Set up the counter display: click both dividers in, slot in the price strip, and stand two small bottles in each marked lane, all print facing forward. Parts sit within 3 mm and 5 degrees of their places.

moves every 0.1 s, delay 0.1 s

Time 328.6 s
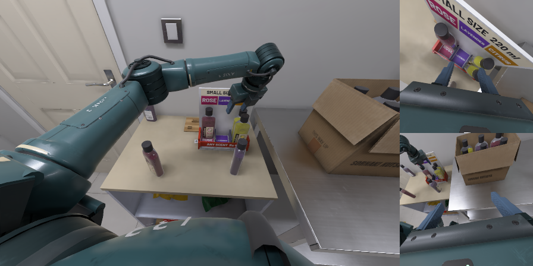C542 R623526237493559581600504506110e593542147 L529572363487591539594499535056e463531327 E520542

L458500506500498500500
L458500506500497500500
L458500507500496501500
L458501509501496501500e464498498
L459501510501496501500
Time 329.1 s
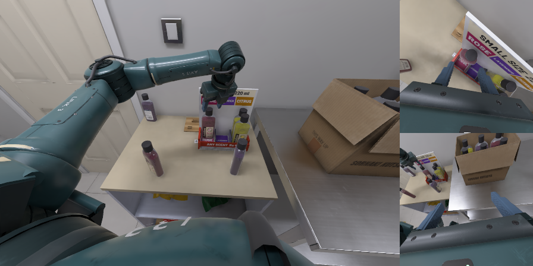C542 R623526237493559581600504506110e593542147 L503572367484591539591499541056e437531329 E520542

L459500512501494501500
L460500515501493501500
L460501517501492501500
L462502519501491501500
L463502522502489501500
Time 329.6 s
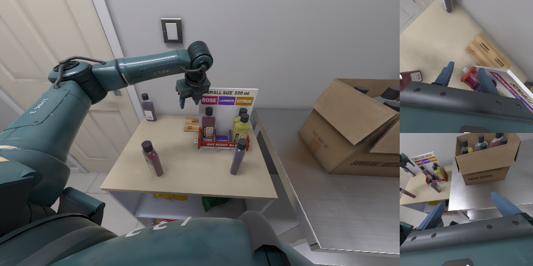C542 R623526237493559581600504506110e593542147 L480572375478590538586499552056e422532326 E520542

L464502524502488501500
L465502525501488501500
L464502525501489502500
L464503525502489502500
L465503525502489502500
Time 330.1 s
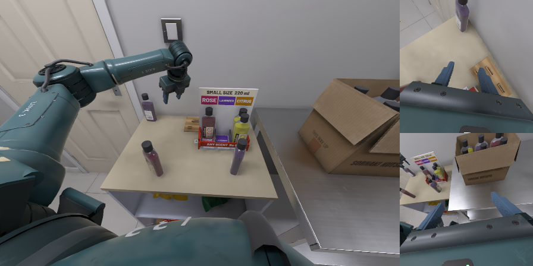C542 R623526237493559581600504506110e593542147 L460573388468588534572500569056e417533324 E520542

L466502525502490502500
L467501525502491501500
L467502525501492501500
L466502526501494501500
L466502526501495501500
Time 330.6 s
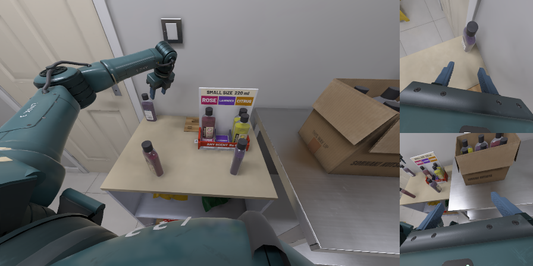C542 R623526237493559581600504506110e593542147 L443574400460587530560499580056e418534325 E520542

L467502526501496501500
L468502526501497501500
L472502524
L479501519
L489500510
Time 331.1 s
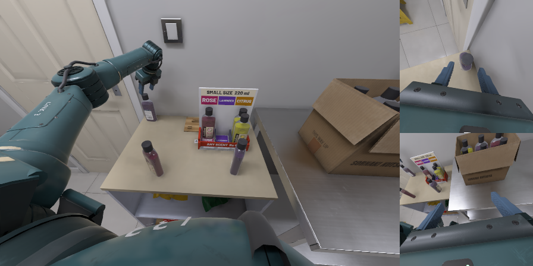C542 R623526237493559581600504506110e593542147 L423576415457586528554500584056e428534328 E520542

L497500503
hold
hold
hold
L497514500500499500500
L494527501
